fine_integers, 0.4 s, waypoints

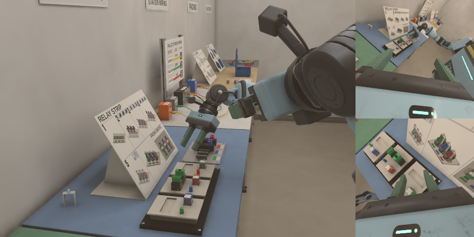R 511 -442 119, 51 46 -73, 66 -75 -1, 45. L 416 179 425, 9 -94 -34, -94 -19 29, 110. Base. Camera 565 683 542, -1 -96 -28, -100 2 -3
51130,-44216,11890,-25233,-9425,-9972,4548,41640,17945,42535,16928,-11081,8883,11000,0,0,0

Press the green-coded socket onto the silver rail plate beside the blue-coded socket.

54431,-33668,11677,-21255,-14514,-8670,4548,41646,17951,42551,16922,-11074,8883,11000,10,-11,0
